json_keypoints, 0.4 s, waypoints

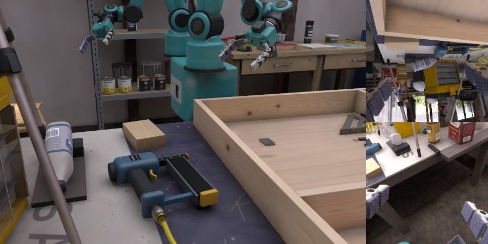R 453 -36 220, 41 76 -51, 74 -60 -31, 116. L 48 495 226, 77 29 -56, -40 91 -8, 116. Camera 500 1443 413, -27 -90 -34, -96 29 0
{"right": {"points": [403.7, -127.2, 280.4, 402.5, 5.0, 240.8, 502.5, -76.8, 198.4]}, "left": {"points": [-44.5, 459.9, 293.6, 21.1, 556.7, 220.5, 75.7, 432.7, 231.9]}}

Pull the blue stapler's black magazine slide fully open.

{"right": {"points": [403.6, -127.0, 279.7, 402.5, 5.1, 240.1, 502.6, -76.7, 197.8]}, "left": {"points": [-3.3, 494.3, 285.3, 55.1, 599.6, 223.1, 101.9, 484.9, 200.4]}}
